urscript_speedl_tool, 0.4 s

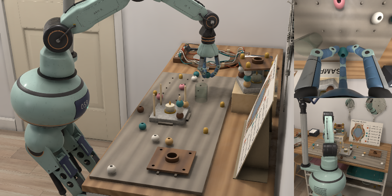R 249 764 1902, 0 100 0, 72 0 69, 22, tips 0 -19 146, 17 9 146, -17 10 146. Base. Camera 1640, -1 42 91, 100 3 0

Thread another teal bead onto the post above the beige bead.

speedl(in_tool([-0.062, -0.194, -0.114, 0.00, 0.00, 0.00]), a=5)
rq_move(241)
set_thumb([0.000, 0.000, 0.000])
set_index([0.000, 0.000, 0.000])
set_middle([0.000, 0.000, 0.000])
set_base([0.000, 0.000, 0.000])
